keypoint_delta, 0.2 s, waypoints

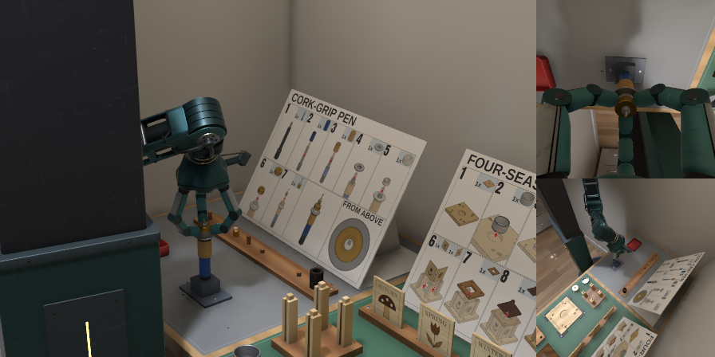R -113 657 1353, 0 100 0, 16 0 -99, 22, tips 0 -19 137, 17 10 137, -17 10 137. Base. Camera 1584, 0 38 93, 100 0 0

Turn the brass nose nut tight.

R500501500506500484490500516t500509493i488493490m513492489 B500500500
